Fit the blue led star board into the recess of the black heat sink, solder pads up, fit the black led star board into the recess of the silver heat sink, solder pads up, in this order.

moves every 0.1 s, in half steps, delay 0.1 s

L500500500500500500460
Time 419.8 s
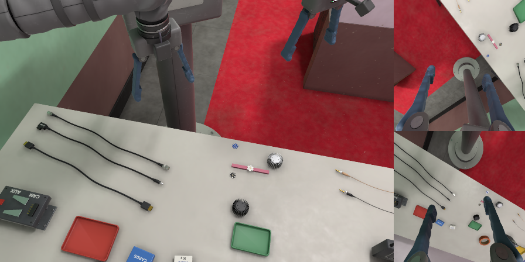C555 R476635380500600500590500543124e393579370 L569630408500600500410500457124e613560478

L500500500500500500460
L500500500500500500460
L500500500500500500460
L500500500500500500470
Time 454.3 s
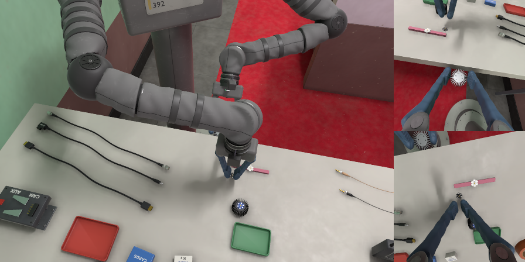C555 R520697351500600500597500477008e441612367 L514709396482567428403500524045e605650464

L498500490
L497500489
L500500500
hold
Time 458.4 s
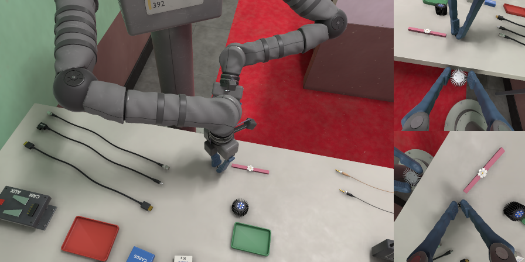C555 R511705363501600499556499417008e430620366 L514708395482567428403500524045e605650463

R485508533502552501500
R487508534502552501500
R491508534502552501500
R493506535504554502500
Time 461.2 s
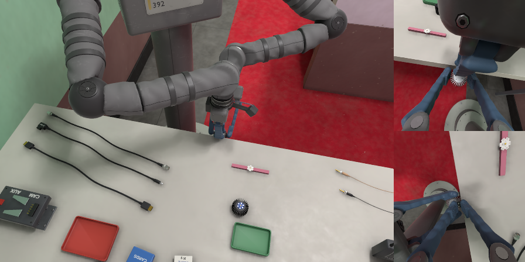C555 R513705393500600500476500403008e434631369 L514708395482567428403500524045e605650463

R499480497500500500522
R498468490
R499458486
R498460483
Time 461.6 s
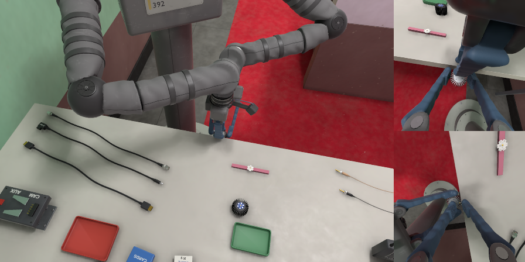C555 R513702393500600500476500403026e434629369 L514708395482567428403500524045e605650463

R497466485
R497478489
hold
hold
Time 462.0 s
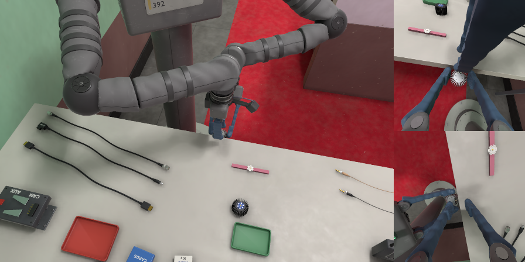C555 R513697391500600500476500403030e433626368 L514708395482567428403500524045e605650463

hold
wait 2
L500498500501502498500
hold
L500496500
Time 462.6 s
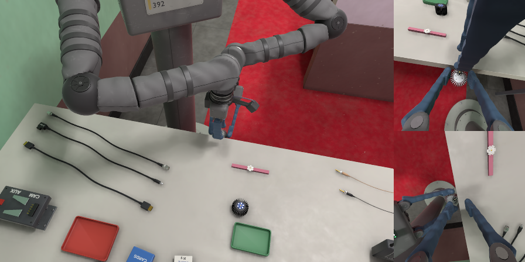C555 R513697390500600500476500403030e433625368 L514708395482567428403500524045e605650463

L499496502
L499494502
L500494500
L500494500
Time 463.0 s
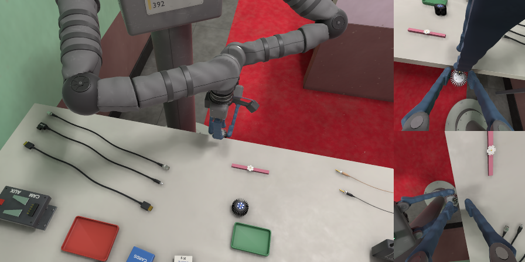C555 R513697390500600500476500403030e433625368 L514708395482567428403500525045e605649463

L500494500
L500494500
L500494500
L500494500
